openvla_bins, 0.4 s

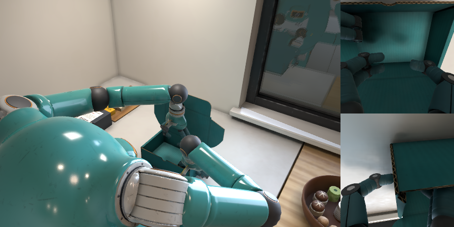R 98 235 1128, 13 55 83, -83 -40 39, 11, tips 0 -14 126, 12 15 130, -12 14 130. L 18 115 1165, -4 79 61, -78 -41 48, 43, tips 0 31 129, 12 -29 131, -12 -29 130. Base. Camera 847, 1 -83 -56

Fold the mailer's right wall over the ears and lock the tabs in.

128 128 128 128 128 128 0 128 128 128 128 128 128 128 128 128 180 137 116 146 140 153 87 128 128 128 128 128 128 128 128 128 128 128 128
